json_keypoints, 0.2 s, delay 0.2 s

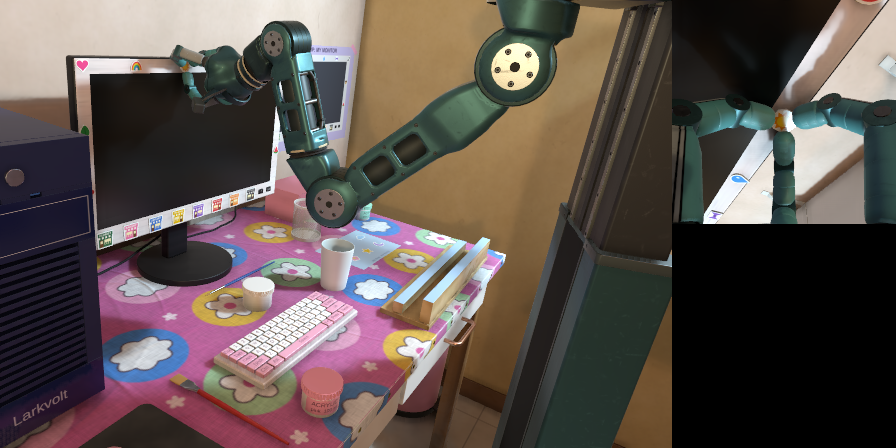R 646 -122 446, 93 -36 2, -2 1 100, 17, tips 0 -17 136, 14 8 137, -14 8 137. Base. Camera 188 798 548, 14 -92 -36, -98 -19 11
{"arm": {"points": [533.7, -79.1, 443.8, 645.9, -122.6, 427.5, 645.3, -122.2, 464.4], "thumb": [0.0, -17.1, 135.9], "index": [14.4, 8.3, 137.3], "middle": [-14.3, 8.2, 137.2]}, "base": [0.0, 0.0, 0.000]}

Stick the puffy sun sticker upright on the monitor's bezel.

{"arm": {"points": [539.0, -81.4, 443.6, 651.0, -124.9, 435.0, 650.7, -124.7, 456.8], "thumb": [0.0, -15.8, 135.0], "index": [10.5, 6.4, 134.7], "middle": [-10.3, 6.3, 134.6]}, "base": [-0.1, 0.0, 0.000]}
